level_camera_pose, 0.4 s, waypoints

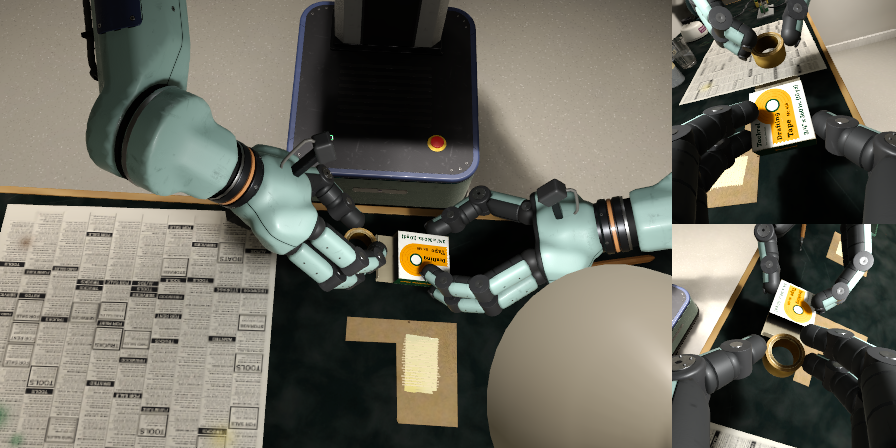R 22 675 270, 62 78 -1, 23 -20 -95, 32, tips 0 -28 177, 15 24 177, -15 29 179. L 125 722 267, -90 44 -1, 8 18 98, 51, tips 0 37 176, 15 -33 177, -15 -40 178. Camera 816, 0 92 39, 100 0 0
R505669317562578499523480405032t500500500i500500500m500500500 L531681317410544499508518598051t500500500i500500500m500500500

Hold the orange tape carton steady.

R509673317563578498520481404016t500506498i500498500m500492498 L531681317410544499508518598036t500495499m500507499
